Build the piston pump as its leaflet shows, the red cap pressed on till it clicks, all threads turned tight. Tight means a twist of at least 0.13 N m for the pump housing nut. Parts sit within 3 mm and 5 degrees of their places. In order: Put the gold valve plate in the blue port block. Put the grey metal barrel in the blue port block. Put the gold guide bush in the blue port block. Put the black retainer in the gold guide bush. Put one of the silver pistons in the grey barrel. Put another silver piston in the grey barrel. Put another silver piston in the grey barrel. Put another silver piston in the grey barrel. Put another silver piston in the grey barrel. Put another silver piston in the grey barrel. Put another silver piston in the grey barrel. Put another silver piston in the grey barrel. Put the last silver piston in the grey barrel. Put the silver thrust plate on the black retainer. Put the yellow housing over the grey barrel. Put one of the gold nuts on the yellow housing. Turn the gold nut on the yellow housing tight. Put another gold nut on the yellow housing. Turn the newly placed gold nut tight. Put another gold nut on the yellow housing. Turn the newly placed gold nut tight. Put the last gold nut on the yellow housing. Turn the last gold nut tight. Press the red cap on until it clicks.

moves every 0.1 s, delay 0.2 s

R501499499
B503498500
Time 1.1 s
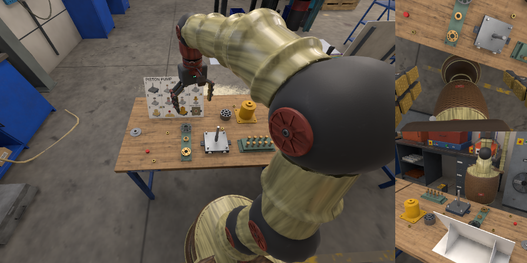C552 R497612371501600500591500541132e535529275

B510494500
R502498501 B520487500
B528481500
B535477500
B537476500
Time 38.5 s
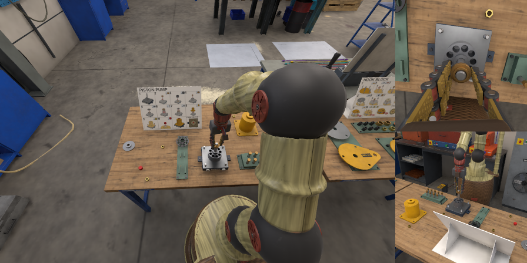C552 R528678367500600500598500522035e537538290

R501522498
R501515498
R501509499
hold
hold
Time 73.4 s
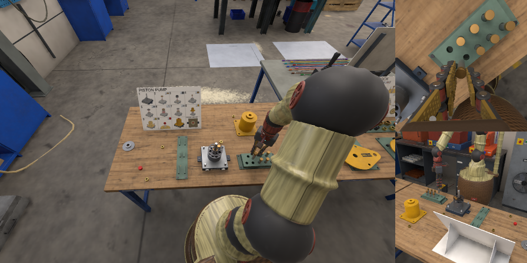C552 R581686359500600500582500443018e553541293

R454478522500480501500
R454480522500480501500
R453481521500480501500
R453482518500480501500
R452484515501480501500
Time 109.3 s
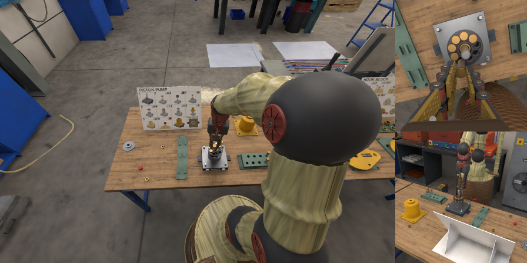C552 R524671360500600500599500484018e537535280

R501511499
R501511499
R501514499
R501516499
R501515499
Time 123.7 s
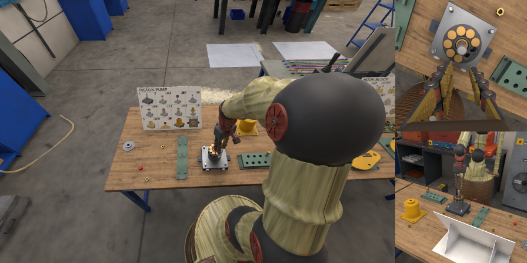C552 R534675357500600500584500554029e539536279

R554514500499494499500
R554515506500494499500
R554515509500493499500
R553515510500493498500
R553515512500494498500
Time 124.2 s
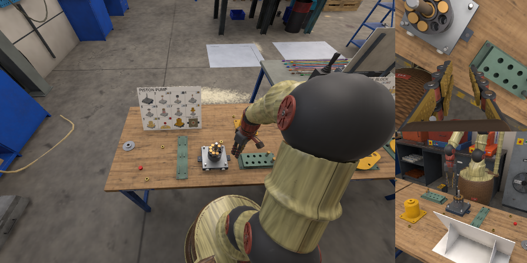C552 R555679355499600500579501561029e544537283

R552515513501494498500
R552515514501494499500
R551515514500494499500
R550515514500494498500
R547514513501494498500
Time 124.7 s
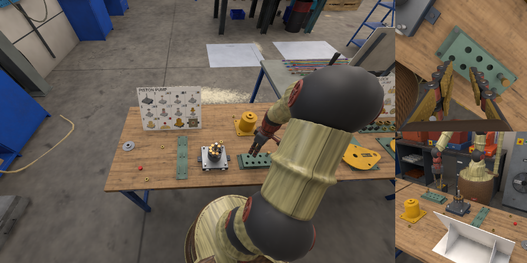C552 R583688361499600500571501570029e555542296

R541511510501495498500
R533508508501496499500
R522505506
R513503503500498499500
R506501501
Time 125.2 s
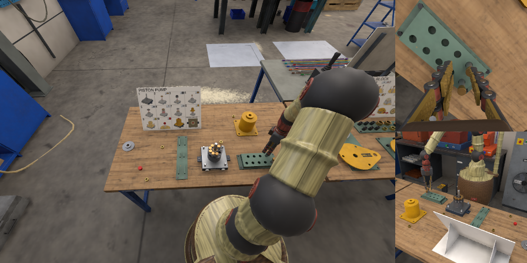C552 R605695367499600500564501577029e567550306

hold
hold
hold
hold
hold
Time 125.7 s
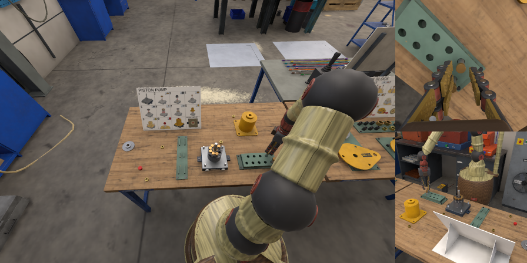C552 R609696368500600499563501578029e569551308

R499498498
R498498498
hold
R499498499
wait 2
R500502499
R500505499
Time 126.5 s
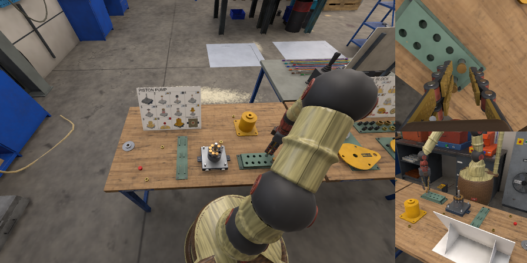C552 R608696368500600499563501578029e569551308

R500509499
R500509499
R499508498
R499505498501500500484
R499502498
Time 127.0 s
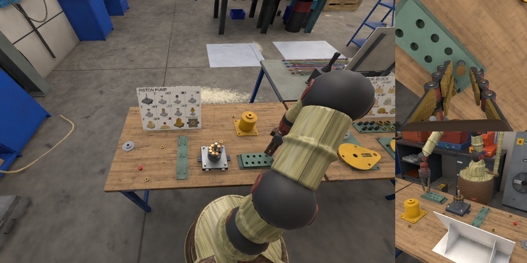C552 R608700368500600499563501578029e570553310

hold
hold
hold
hold
hold
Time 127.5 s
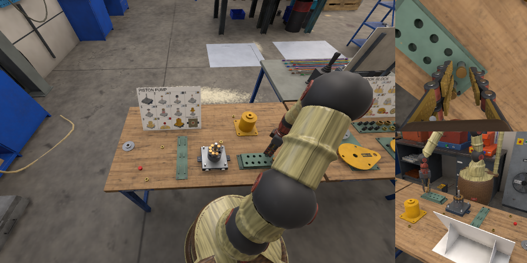C552 R608702368500600500563500578027e571553310

hold
hold
R500499499500500499492
hold
hold
R499492499
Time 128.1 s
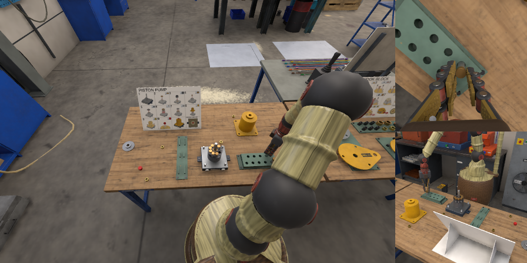C552 R608702368500600500563500578018e571554310

R499485499
R499474499
R499468498
R497469499
R492477498500499501500
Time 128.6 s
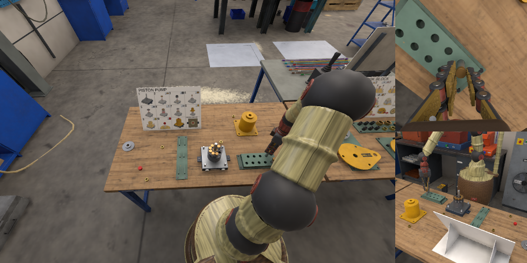C552 R608698368501600500563500578018e569551308

R478483497500496501500
R464484496500494500500
R451483495500493500500
R445484494500493500500
R443485494500493501500
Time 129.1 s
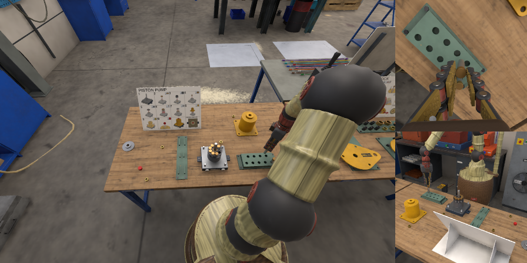C552 R600686368500600500559500580018e561545301

R443486495500493501500
R443486495500493502500
R443486494499493502500
R443487494499492501500
R443487494500492501500
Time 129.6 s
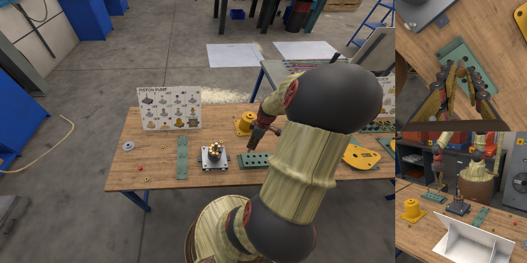C552 R573679366501600500549499587018e549539292

R443487495500493501500
R446487495500493502500
R453488495500494502500
R462491495500495502500
R474493497
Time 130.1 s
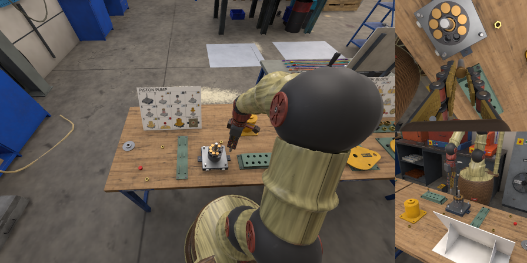C552 R548674364502600500539499592018e541536284

R485495499500498501500
R494497500
hold
hold
hold
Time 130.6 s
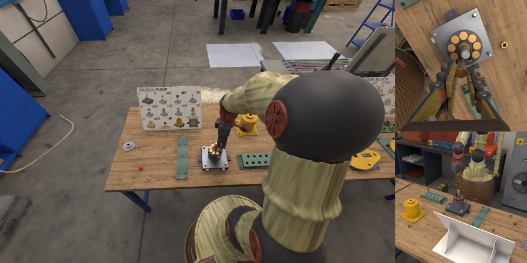C552 R533671362501600500533499594018e538535281

R500498499
R500499499
R501502499
R501507499
R501510499
R501512499
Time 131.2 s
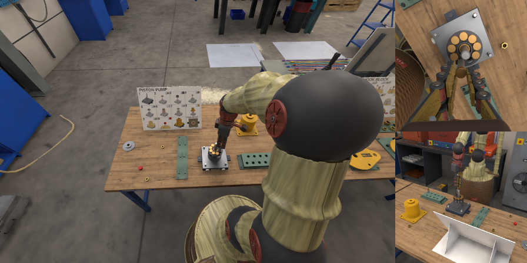C552 R533671362500600500533500594018e538536281

R501514499
R501516499
R500515499
R500513499
R501513498
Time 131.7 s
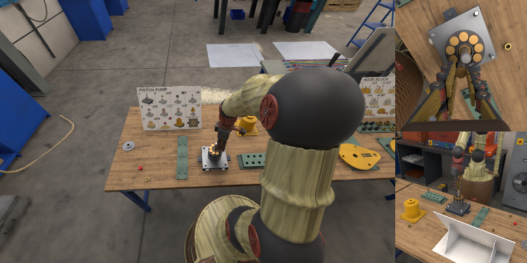C552 R533678362500600500533500594018e538537286

R501514499
R501512499
R501508500
R501503499
hold
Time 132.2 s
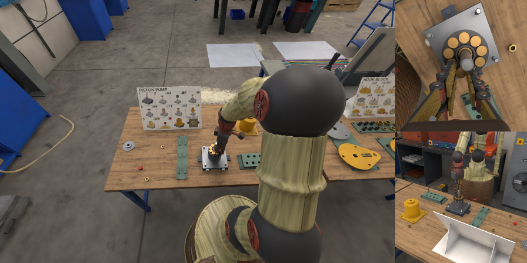C552 R533686362500600500533500594018e538540292

hold
hold
hold
R501499500
hold
hold
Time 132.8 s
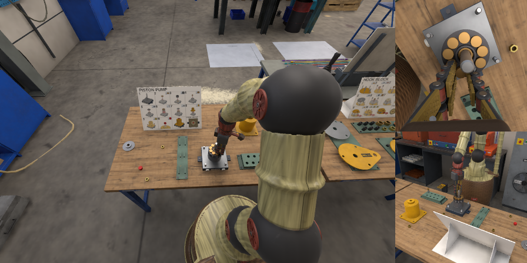C552 R533687362500600500533500594018e538540292

hold
R501498500500500500511
hold
hold
R501499499
hold
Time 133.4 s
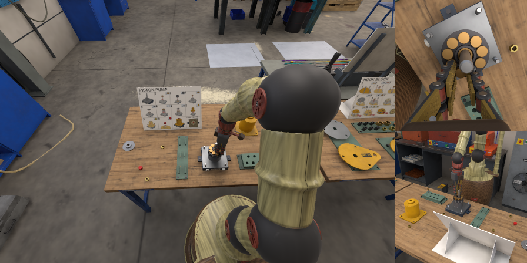C552 R533687363500600499533501594018e538540293

hold
hold
hold
hold
R501493499
R501486499
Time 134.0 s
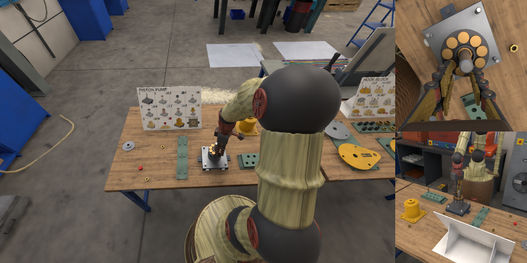C552 R534688362500600500533500594029e538540293

R500476499
R500471499
R502474499500499500500
R507483499
R519493499500497500500
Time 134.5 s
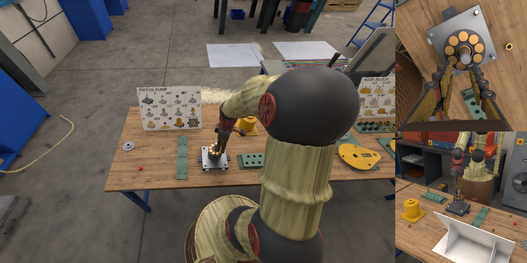C552 R534680362500600500533500594029e538538287

R531500499500496500500
R544506497500494500500
R551509496500494500500
R555512495500493499500
R555513495500493499500
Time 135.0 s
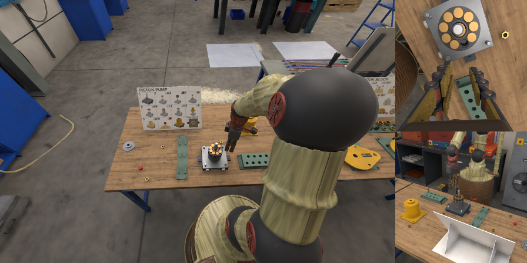C552 R547677362499600500526500596029e541537285

R554514495500493499500
R554514495500494499500
R554514496500494498500
R554514496501494498500
R554514496501493498500
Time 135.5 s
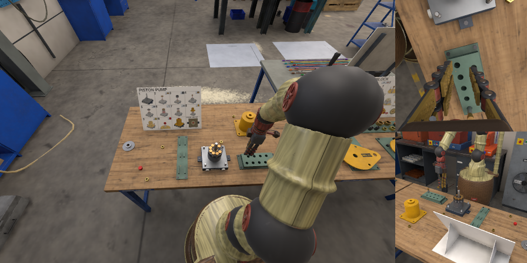C552 R574685360498600500515501599029e549540291

R553514495500493498500
R552513495500494498500
R549513495500494499500
R542511496500495499500
R534509497500496499500
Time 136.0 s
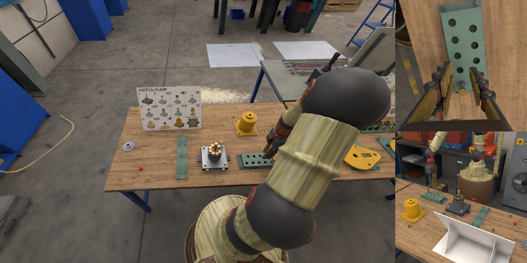C552 R600692359499600500504500600029e562545298

R523505498500497498500
R514502498
hold
R501499498
hold
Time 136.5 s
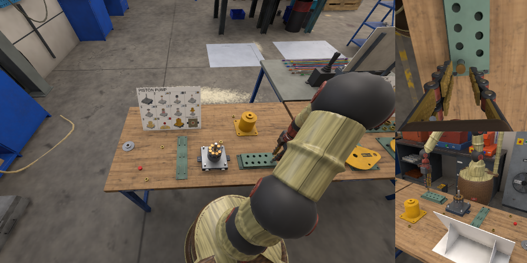C552 R613696358500600500499500600029e570549302

hold
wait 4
R498498498
hold
hold
hold
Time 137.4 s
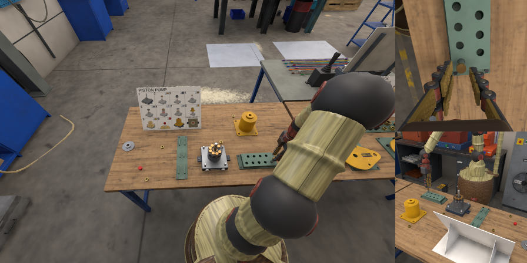C552 R614696358500600500499500600029e570549302

R500502499
R501506499
R500510499
R500510499
R499508499
R500505499501500500484
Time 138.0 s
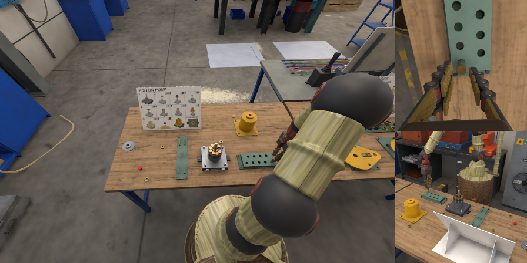C552 R614699358500600500499500600029e572550303

hold
hold
hold
hold
R499499499500499500500
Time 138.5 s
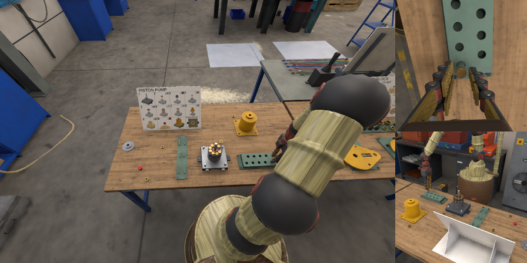C552 R614702358500600500499500600027e573552305

hold
R499499498500500500492
hold
hold
hold
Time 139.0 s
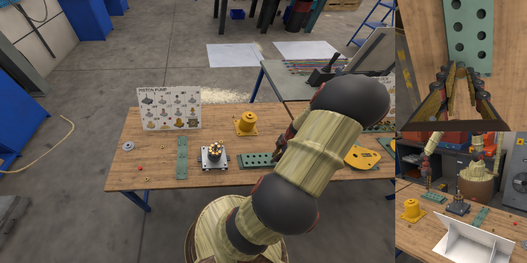C552 R614702358500600500498500600018e573552305

R500493499
R500486499
R500475499
R499469499
R498470499
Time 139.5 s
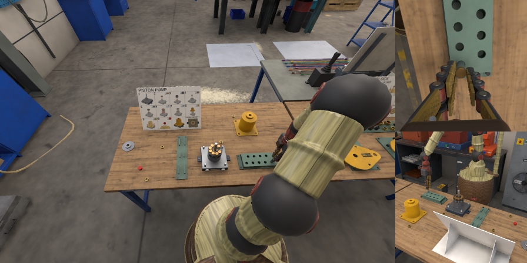C552 R614700357500600500499500600018e572551303

R494477500500499500500
R484483501500497500500
R472485503500496500500
R458485504500494500500
R450484505500494501500
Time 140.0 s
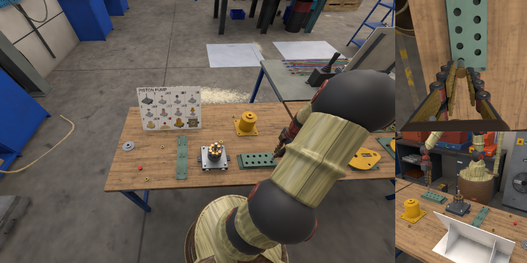C552 R611688358500600500497500600018e566545298

R446485505500493501500
R446487505500493501500
R446488505500493501500
R446488505500494501500
R446487505500494502500
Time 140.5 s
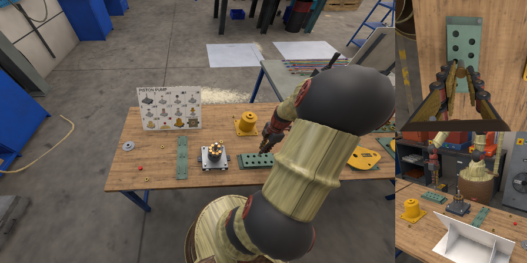C552 R588681361501600500486500599018e554540292

R446488505500493502500
R446488505500493502500
R446488506500493501500
R447488506500494501500
R450489505500494501500
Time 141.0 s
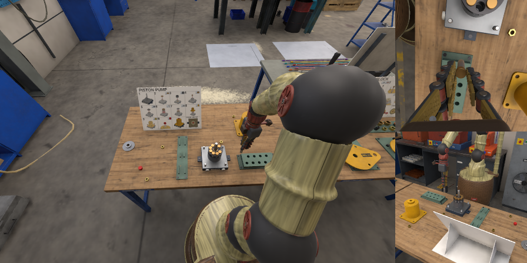C552 R561676364501600500475500597018e545538287

R457490504500495502500
R466491503501496502500
R477494502501497502500
R486496501500498501500
R494497500
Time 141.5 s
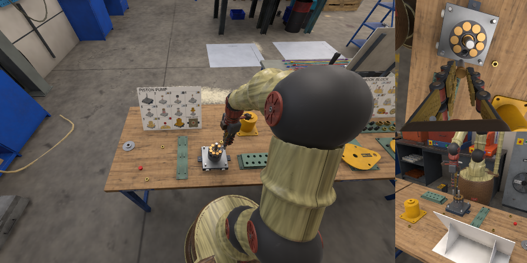C552 R538672367501600500466500594018e539536285

hold
hold
hold
hold
hold
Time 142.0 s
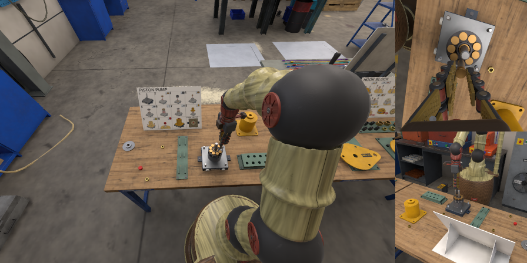C552 R534671367500600500464500593018e539536285

R501499500
hold
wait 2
R501502498
R500506498
R500510498
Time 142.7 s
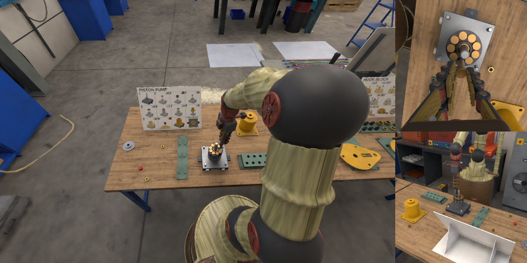C552 R535671367500600500464500593018e539536285

R500511499
R501514499
R501516499
R500515499
R500513499
